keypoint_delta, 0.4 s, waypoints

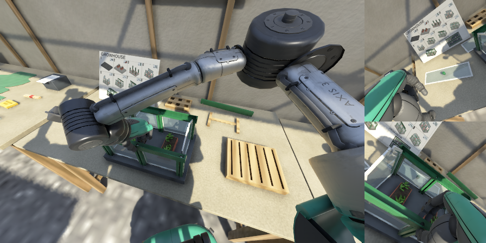R -137 336 237, -3 100 0, 30 1 95, 19, tips 15 28 125, 24 62 126, 6 63 126, -10 43 55, -22 42 51. L -541 177 254, 0 100 0, -10 0 -99, 19, tips 15 -23 124, 15 -70 125, 7 -44 74, -10 -40 66, -21 -39 59. Base. Head -14 37. Camera 495, 2 69 72, 100 -3 0

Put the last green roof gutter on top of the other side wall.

R501503501504500514495499486t502514496i498490497m500495498r500499500l501499501 L499500500502501505501501496t500500499i500500500m500500500r500500500l501501500 B500500500
